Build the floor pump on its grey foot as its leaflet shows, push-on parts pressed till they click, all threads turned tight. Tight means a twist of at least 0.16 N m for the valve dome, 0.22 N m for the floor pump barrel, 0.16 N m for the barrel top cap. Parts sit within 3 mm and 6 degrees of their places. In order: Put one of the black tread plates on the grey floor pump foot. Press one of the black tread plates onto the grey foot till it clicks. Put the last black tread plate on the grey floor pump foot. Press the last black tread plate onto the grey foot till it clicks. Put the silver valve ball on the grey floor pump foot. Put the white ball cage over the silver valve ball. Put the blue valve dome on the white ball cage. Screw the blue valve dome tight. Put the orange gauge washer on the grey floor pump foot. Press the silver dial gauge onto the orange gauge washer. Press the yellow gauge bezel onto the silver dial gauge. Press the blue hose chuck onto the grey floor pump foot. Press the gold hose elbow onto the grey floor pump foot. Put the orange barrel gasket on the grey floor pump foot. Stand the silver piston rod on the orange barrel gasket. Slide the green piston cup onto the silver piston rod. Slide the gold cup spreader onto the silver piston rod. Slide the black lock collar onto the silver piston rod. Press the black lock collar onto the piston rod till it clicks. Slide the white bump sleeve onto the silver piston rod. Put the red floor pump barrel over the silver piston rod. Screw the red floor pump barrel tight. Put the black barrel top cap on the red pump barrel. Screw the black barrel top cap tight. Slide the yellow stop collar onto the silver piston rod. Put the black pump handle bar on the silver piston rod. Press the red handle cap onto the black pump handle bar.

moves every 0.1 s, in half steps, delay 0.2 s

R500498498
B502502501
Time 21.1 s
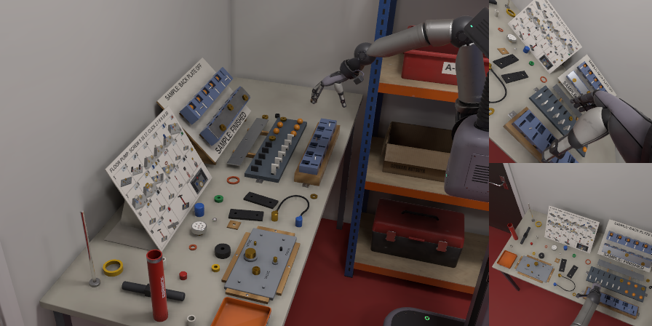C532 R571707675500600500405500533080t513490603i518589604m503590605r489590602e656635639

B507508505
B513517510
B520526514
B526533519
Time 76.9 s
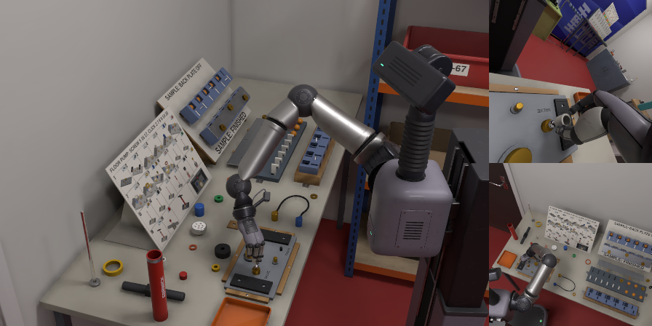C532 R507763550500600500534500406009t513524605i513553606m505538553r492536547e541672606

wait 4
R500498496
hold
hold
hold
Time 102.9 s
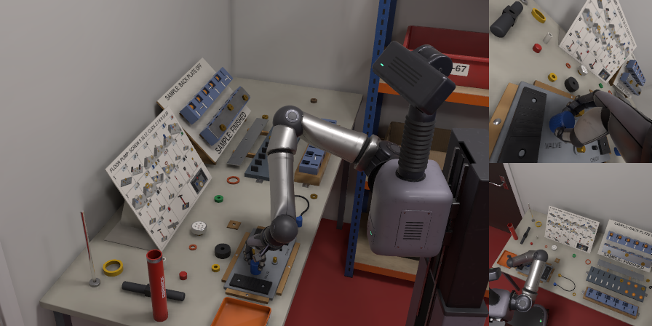C532 R507769551500600499450501586023t512520604i520556605m505556605r492536547e531680591

R502498498500642500500
R502498498500642500500
R502498498500642500500
R502498498500642500500
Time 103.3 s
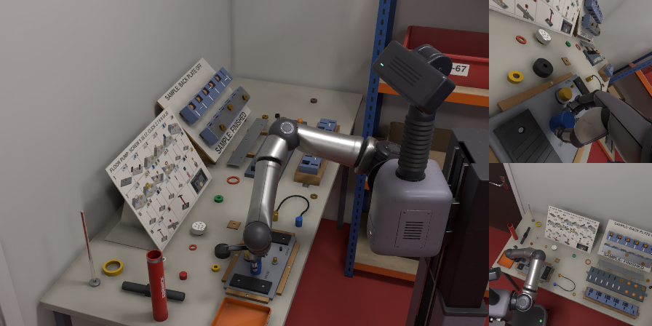C532 R508770551500600499525501597023t512520604i520556605m505557605r492536547e527687586

R502498498500642500500
R502498498500642498500
R502498498500642498500
R502498498500642498500t503519495
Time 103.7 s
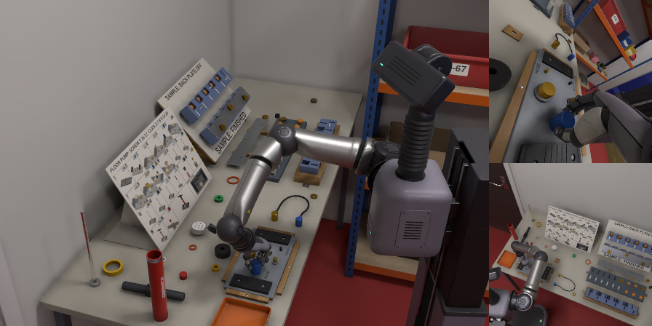C532 R508770551499600500581501559023t513521604i520556605m505557605r492536547e527693589

R500498498500642500500
R500498498500642500500
R500498498500642498500
R500498500500642498500
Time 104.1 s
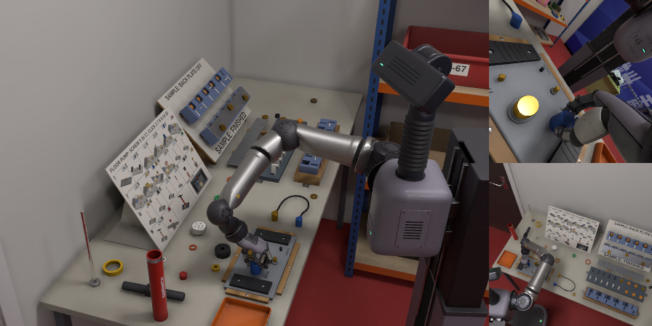C532 R508770551499600500597501475023t514521604i520556605m505557605r492536547e530695600

R500498500500642498500
R502498500500644500500
R502498498498636500500
R502496498496598500500
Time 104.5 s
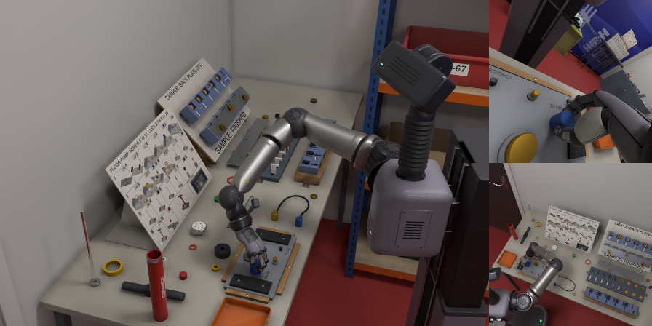C532 R508770551500600501551501414023t514521604i521557605m505557605r492536547e538693614

R502496498496556500500
hold
hold
hold
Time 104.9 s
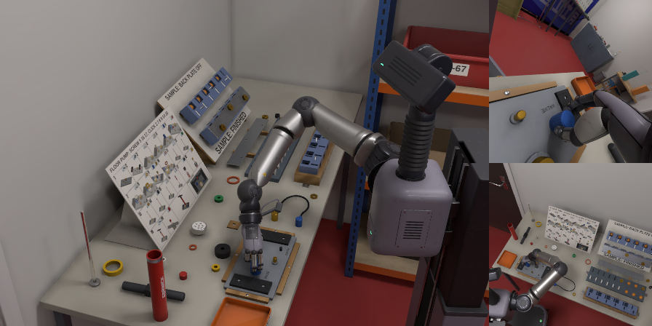C532 R508770551500600500503500400023t514521604i520557605m505557605r492536547e546688622

hold
Rt502514496i499492498m500494498
Rt501505499i500497499m500498499
R502496498502498500500t500499500i500501500m500501500
R502496498502486500500t500498500i500502500m500502500
R502498498502450500500t500497500i499503500m500503500
R500500498500410500500t500496500i500504500m500504500
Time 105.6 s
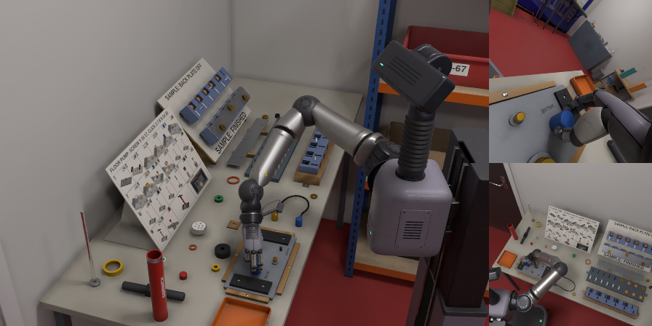C532 R508770551500600499500499400024t514520604i521557605m505558605r492536547e546687622

R500500498500380500500t500496500i500504500m500505500r500499504
R500500498498366500500i500503500m500503500r500498505
R500498496498362500500t499499500m500501500r500498506
R502498496498360498500i499501500r500499504
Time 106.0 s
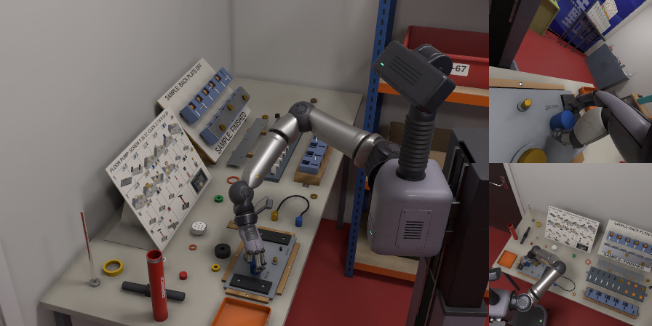C532 R508770551500600501538501407033t513516605i521562605m505563605r492536548e542692618

R502498496500360498500r500500503
R502496498500358498500
R502498498500358500500
R502498498502358500500
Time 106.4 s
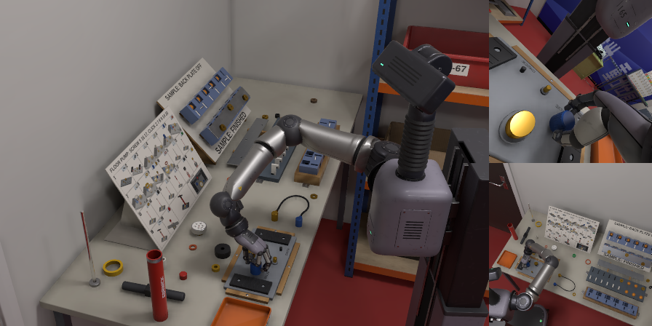C532 R508770551499600500587500451036t513515605i520564605m505564605r492534554e532695605

R500498498502360500500
R500498498502360500500
R500498500502360500500
R502498500502358500500
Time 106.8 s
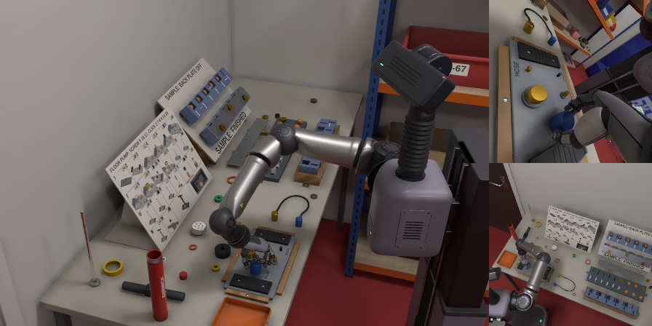C532 R508770551500600499593501535036t512515605i520564605m505564605r492534555e528694592

R502496498502358500500
R502496498502360500500
R502498498500360500500
R502498498500360500500e515462523
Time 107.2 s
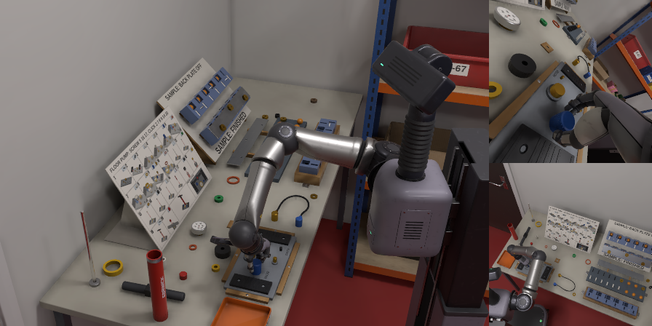C532 R508770551500600500542501591036t512515605i520564605m505564605r492534555e527690586

R502498498500360500500
R502498498502360500500
R502498498502358500500
R502498498502358500500
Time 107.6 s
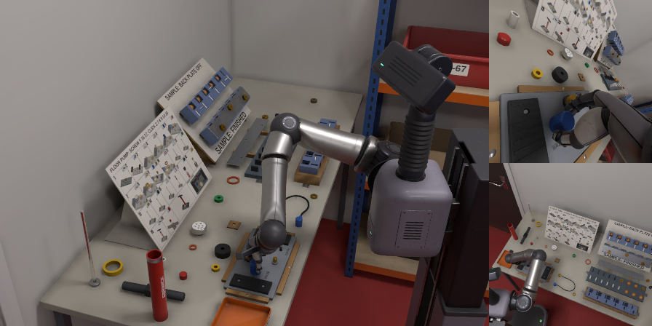C532 R508770551500600499475501597036t512515605i520564605m505564605r492534555e529683589

R504498498500358500500
R504498498500360500500e553472589
R504498498500360500500
R504498498500360500500
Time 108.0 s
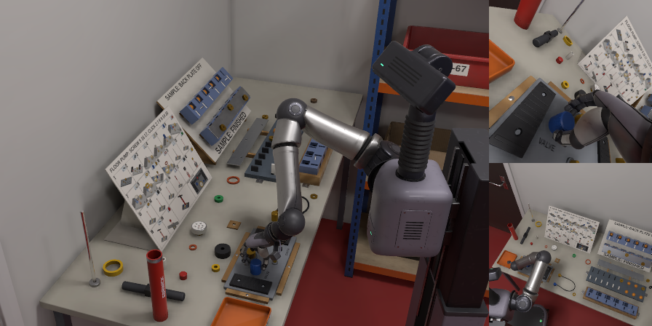C532 R507770551500600500410500543036t512515605i520564605m505564605r492534555e534677598

R502498498500358502500
R502498498500358502500
R500496500498358502500
R500496502500358500500
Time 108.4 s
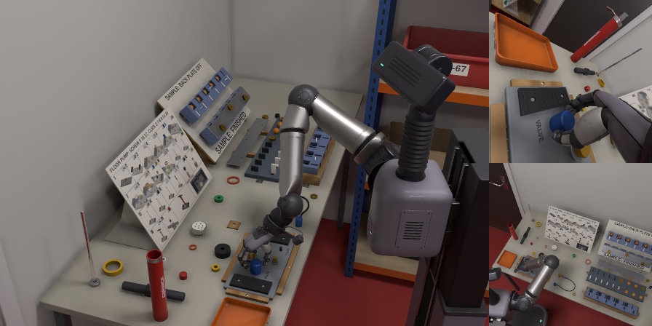C532 R508770551501600500403501477036t512515605i520564605m505564605r492534555e543672610

R502498502500360500500
R502498502500366498500t500505500i500495500m500496500e472500460
R504500502500400498500m500495500
R502498502500440498500t500505500i500495500m500495500
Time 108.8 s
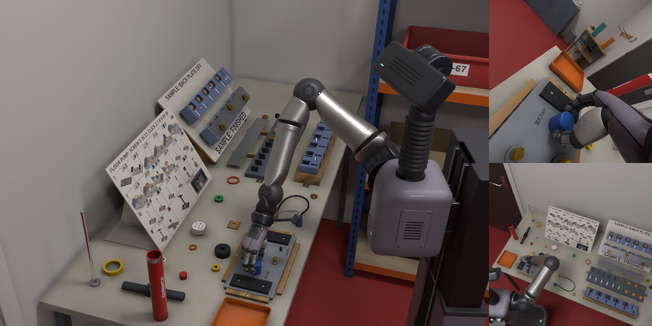C532 R507770551499600500447499415036t512515605i520564605m505564605r492534555e545668609

Rt500505500i500494500m500495500
Rt500499500i500497500m500495500
Rt500504499i500497499m500498499
Rt501514496i499493498m500494497r500500499
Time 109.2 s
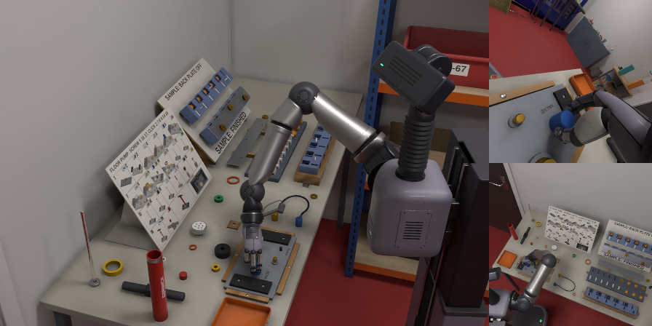C532 R508770551500600500498500400026t513519605i520559606m505559606r492534555e542669605

Rt502523493i499489497m500491496r500500497
Rt502524492i498488497m500489496
R502498498500508500500i498487496m500488496
R502498498500544500500t502523492r500500498
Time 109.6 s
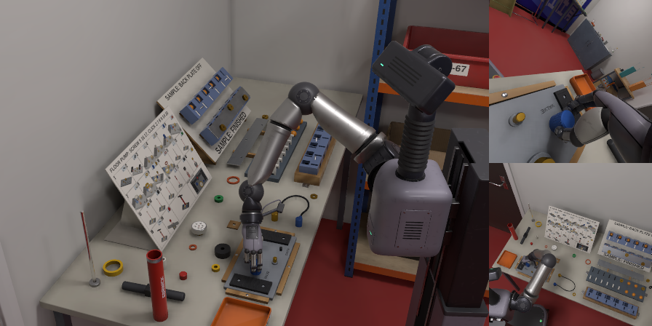C532 R508770551500600500499500400023t513521604i520557605m505557605r492534553e541669605

R500498498500586500500r500500498
R500498498500618500500r500500498
R502498498500634500500
R502498498502640500500m499490496r500500498
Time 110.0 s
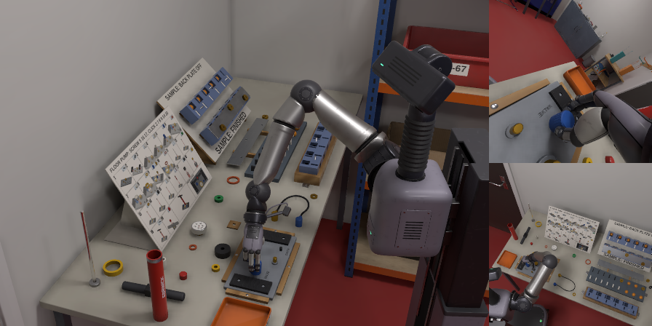C532 R508770551500600500480500402023t513521604i520557605m506557605r492534551e543669607

R502498500502642500500e491534516
R502498500502642500500
R502498500500642500500t504525492i499489497r500501499
R502498500500642500500
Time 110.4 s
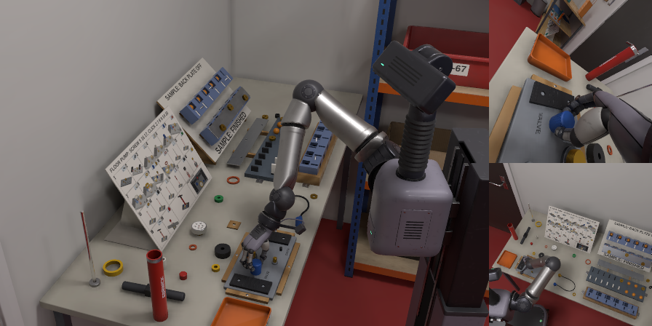C532 R508770551500600500413500450023t512521604i520556605m505556605r492534549e545671612

R502498500500642500500
R502498498502642502500r500501499e443536417
R502498498502642502500
R502498498502642500500
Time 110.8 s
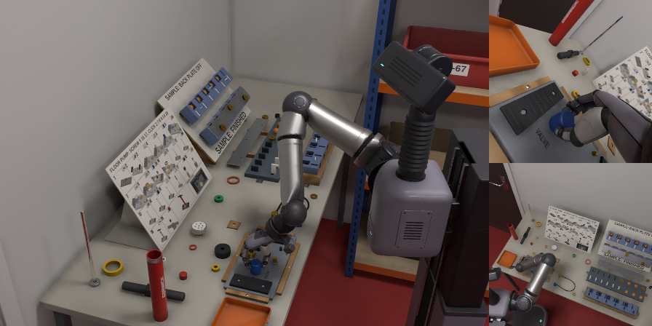C532 R508770551501600499401501516022t513521604i521556605m505556605r492535548e538676604

R502498498502642500500
R500498498502642500500
R500498498502642500500
R500498498500644500500
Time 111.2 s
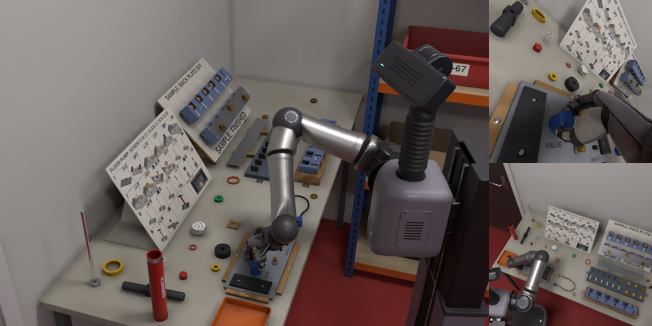C532 R508770551500600499449500586023t513521604i521556605m505556605r492536547e530682593

R502498498500644500500
R502498498500644500500
R500498498500642500500
R500498498500644500500
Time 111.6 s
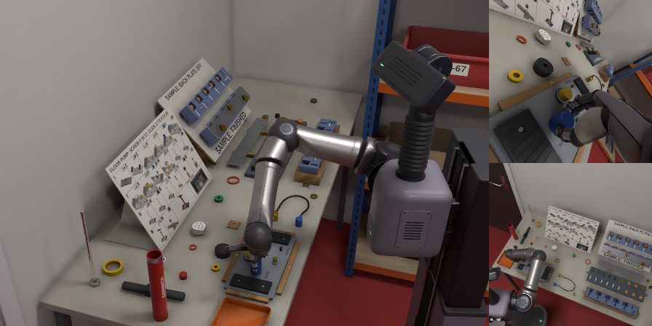C532 R508770551500600500525500597023t513521604i521556605m505556605r492536547e527689587

R500498498500644500500
R500498498500644500500
R500498498500642500500e518522565
R500498500498642500500
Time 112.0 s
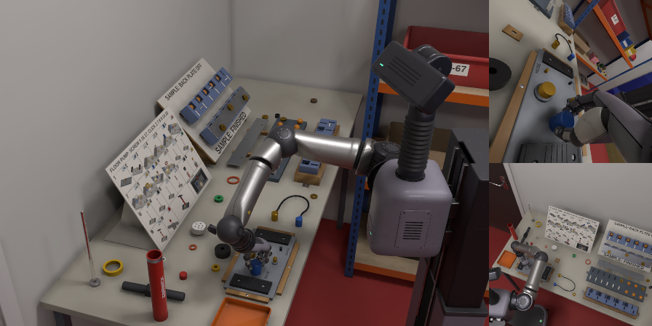C532 R508770551499600500586500551022t513521604i521556605m505556605r492536547e527694590

R500498500498642500500
R502498500498644498500
R502498498500644498500
R502498498500644498500
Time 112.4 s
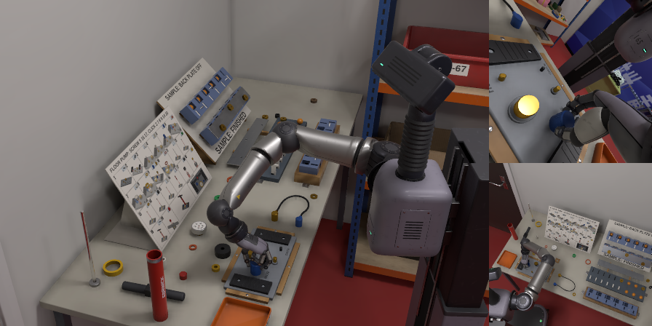C532 R508770551499600500599501485022t513521604i521556605m505557605r492536547e530697601

R502498498500642500500
R502498500498642500500t505524491i497488496
R500498498498636500500
R500498498496600500500
